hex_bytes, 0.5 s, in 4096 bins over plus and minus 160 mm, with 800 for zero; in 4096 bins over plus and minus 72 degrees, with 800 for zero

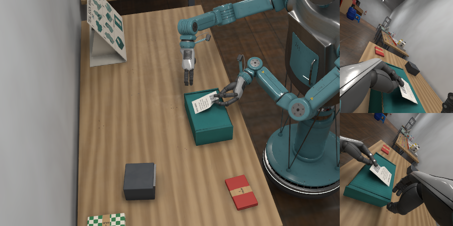R 6 1187 1386, 0 100 0, -15 0 -99, 31, tips 15 24 125, 21 70 126, 4 70 126. L 114 1220 1299, -96 24 -15, -18 -9 98, 0, tips 13 -52 120, 23 -43 123, 5 -64 126. Base. Camera 2119, -5 71 71, 100 7 0

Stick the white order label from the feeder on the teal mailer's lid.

8BB9E48597FF8017CEAD1800800800800800800800800800800800800800800800FFF800800800800800800800800800800800800
